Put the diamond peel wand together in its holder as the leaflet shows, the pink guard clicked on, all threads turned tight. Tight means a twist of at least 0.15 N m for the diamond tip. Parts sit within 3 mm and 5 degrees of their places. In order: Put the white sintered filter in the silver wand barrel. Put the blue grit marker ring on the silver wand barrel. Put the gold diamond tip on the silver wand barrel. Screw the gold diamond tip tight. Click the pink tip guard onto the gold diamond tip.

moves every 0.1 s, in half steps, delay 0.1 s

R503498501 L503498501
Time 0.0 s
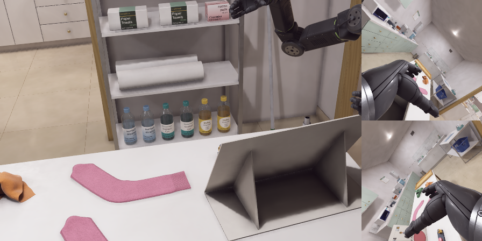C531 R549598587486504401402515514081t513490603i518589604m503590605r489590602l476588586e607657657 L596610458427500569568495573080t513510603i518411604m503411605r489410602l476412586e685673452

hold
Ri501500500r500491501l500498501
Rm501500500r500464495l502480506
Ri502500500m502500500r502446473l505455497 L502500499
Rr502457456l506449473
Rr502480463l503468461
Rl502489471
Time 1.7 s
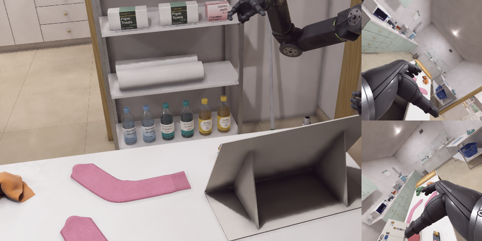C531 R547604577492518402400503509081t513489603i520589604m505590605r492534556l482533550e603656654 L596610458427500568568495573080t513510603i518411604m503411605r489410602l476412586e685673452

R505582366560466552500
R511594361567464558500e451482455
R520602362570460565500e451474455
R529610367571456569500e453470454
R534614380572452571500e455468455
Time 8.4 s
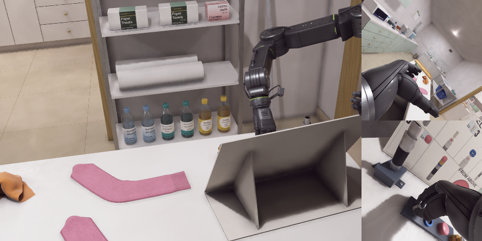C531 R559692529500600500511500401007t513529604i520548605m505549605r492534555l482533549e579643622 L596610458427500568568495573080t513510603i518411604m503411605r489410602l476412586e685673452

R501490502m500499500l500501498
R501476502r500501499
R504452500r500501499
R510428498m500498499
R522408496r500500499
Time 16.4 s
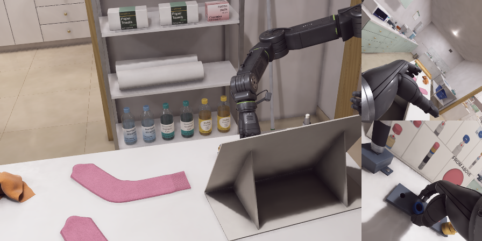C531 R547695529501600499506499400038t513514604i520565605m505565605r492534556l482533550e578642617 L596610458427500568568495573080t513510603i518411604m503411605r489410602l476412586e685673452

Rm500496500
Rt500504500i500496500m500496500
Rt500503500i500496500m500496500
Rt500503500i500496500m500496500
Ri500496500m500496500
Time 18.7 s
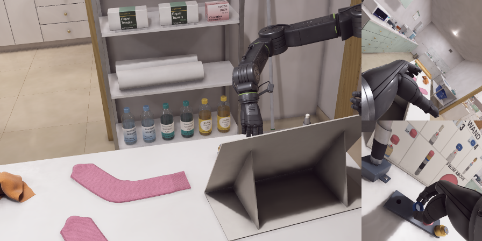C531 R549685528500600499506499400020t513522604i520554605m505555605r492535550l482534545e577638619 L596610458427500569568495573080t513510603i518411604m503411605r489410602l476412586e685673452

R592396489i499497499r500500498
R598398486502502499500
R598404486r500501499l500500499
R600414488501502497500
R600442488499502498500
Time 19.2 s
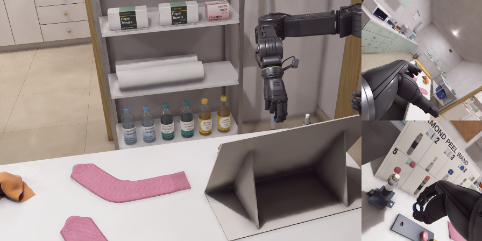C531 R567664526499600500504500400020t513522604i520554605m506555605r492535548l482535544e576628622 L596610458427500569568495573080t513510603i518411604m503411605r489410602l476412586e685673452

R596472487
R577500490e498494488
R555516494e498500490
R533516496
R517510500
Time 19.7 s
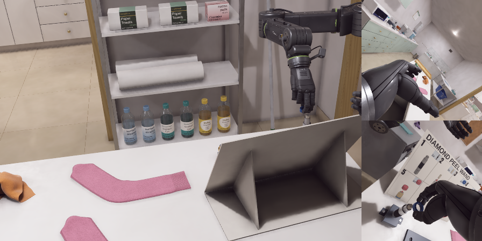C531 R583657523499600499503499400020t513522604i520554605m506555605r492536548l482534544e575625620 L596610458427500569568495573080t513510603i518411604m503411605r489410602l476412586e685673452

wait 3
R501500502
hold
R501502502
hold
R501500502
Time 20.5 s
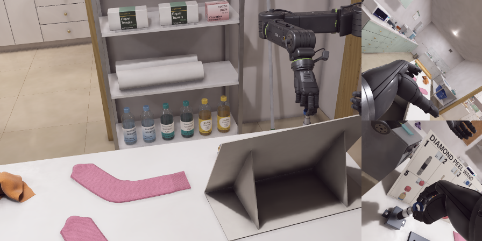C531 R586659523500600499503499400020t513522604i520554605m506555605r492536548l482534544e575625619 L596610458427500568568495573080t513510603i518411604m503411605r489410602l476412586e685673452

hold
hold
R503510501501502502500
R503520503500500504500
R503524503500500504500
R501520504
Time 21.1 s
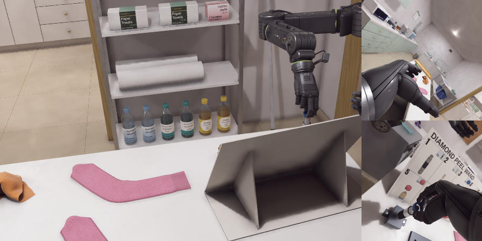C531 R586661523499600500503500400020t513522604i520554605m506555605r492536548l482534544e575626619 L596610458427500568568495573080t513510603i518411604m503411605r489410602l476412586e685673452

hold
hold
R503502501
R503500501
hold
hold
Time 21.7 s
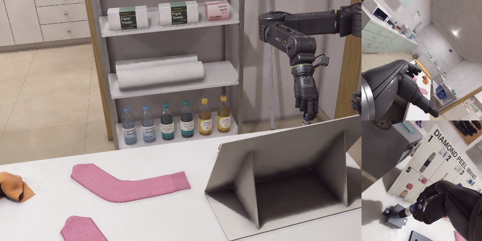C531 R586664523498600499503499400020t513522604i520554605m506555605r492536548l482534544e576627620 L596610458427500568568495573080t513510603i518411604m503411605r489410602l476412586e685673452

hold
hold
R503498501
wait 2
R503504501
R501512502
R501518502498500501500
R501520502t500505499i500498500
R501514502t500502500i500499500m500499500
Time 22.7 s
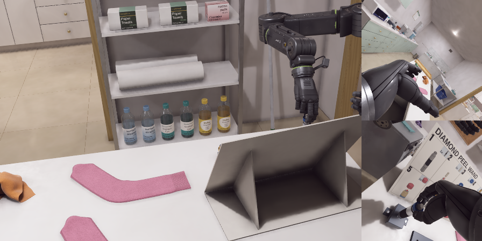C531 R586665523498600499503499400020t513522604i520554605m506555605r492536548l482534544e576628620 L596610458427500568568495573080t513510603i518411604m503411605r489410602l476412586e685673452

Rt500499500i500501500m500501500
Rt500499500i500501500m500501500
Rt500498500i500502500m500502500
Rt500498500i500503500m500503500
Rt500495500i500506500m500507500r500500501l500500501
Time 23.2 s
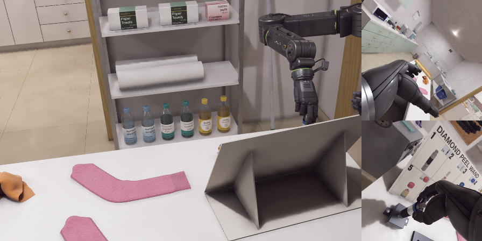C531 R586667523498600499503499400024t513520604i520556605m506557606r492536548l482534544e576629620 L596610458427500568568495573080t513510603i518411604m503411605r489410602l476412586e685673452

Rt500496500r500500503
Ri500504500r500498505l501498503
Rm500501500l501499504
Rr500500502
Ri500501500r500500502l500500503
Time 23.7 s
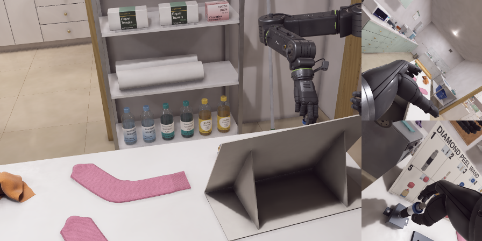C531 R586667523498600499503499400035t513516604i520562605m506563606r492534553l482533547e576629620 L596610458427500568568495573080t513510603i518411604m503411605r489410602l476412586e685673452

hold
hold
R503476501r500500501
R497452503498502501500t500497500i500502500m500502500
R474436506496502506500
R445438506490502514500t500498500i500502500
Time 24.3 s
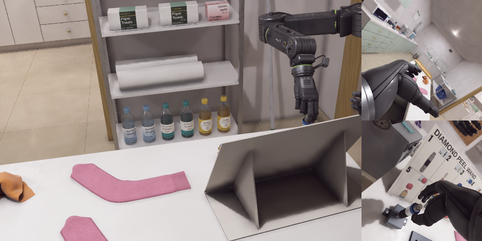C531 R585663523498600498502498400037t512514604i520564605m506564606r492534555l482533550e576628620 L596610458427500568568495573080t513510603i518411604m503411605r489410602l476412586e685673452

R409460509486502520500
R387484511482504526500e508500533
R372506512481504529500
R368520514480504531500
R370532513482504531500
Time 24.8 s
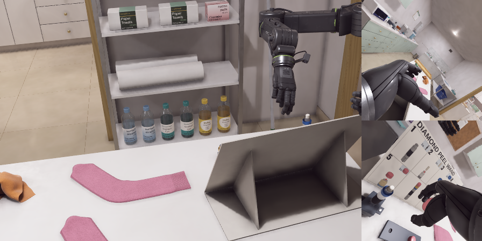C531 R565657524483598488502488401040t512513604i520565605m506565606r492534555l482533550e577626625 L596610458427500568568495573080t513510603i518411604m503411605r489410602l476412586e685673452

R372544512485504527500
R378558510486504525500
R382568511489504521500
R388576510488504519500
R397578509489504517500
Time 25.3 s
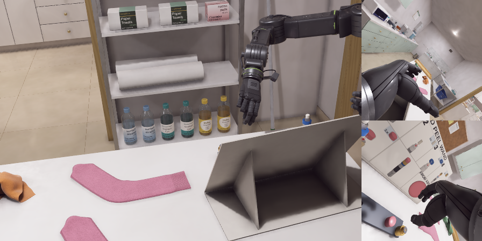C531 R539667526466592479502478402040t512513604i520565605m506565606r492534555l482533550e578633627 L596610458427500568568495573080t513510603i518411604m503411605r489410602l476412586e685673452

R413568507490502514500e498532473
R434554506493502511500e499526475
R461534504497502508500
hold
R496504501
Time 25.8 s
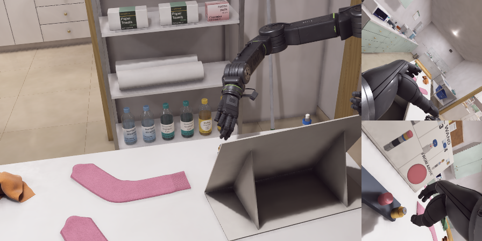C531 R523679526459588475503474404040t512513604i520565605m506565606r492534555l482533550e578639623 L596610458427500568568495573080t513510603i518411604m503411605r489410602l476412586e685673452

hold
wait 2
R500504500507500489500
R499510498515500477500
R497516497521500466500
R498518494524500461500
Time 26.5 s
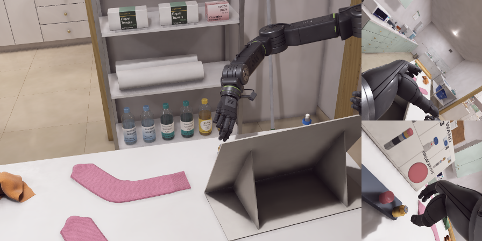C531 R523680527463590478501476403040t512513604i520565605m506565606r492534555l482533550e578639621 L596610458427500568568495573080t513510603i518411604m503411605r489410602l476412586e685673452

R498518494524500461500
R499518496524500461500
R499518496523498464500
R499520498521498466500
R499524498515500477500
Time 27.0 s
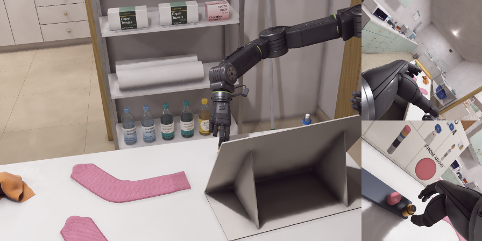C531 R522685526489599493498493400040t512513604i520565605m506565606r492534555l482533550e575638607 L596610458427500568568495573080t513510603i518411604m503411605r489410602l476412586e685673452

R502530499
R503534501
R503534501
R501524502500500500500
hold
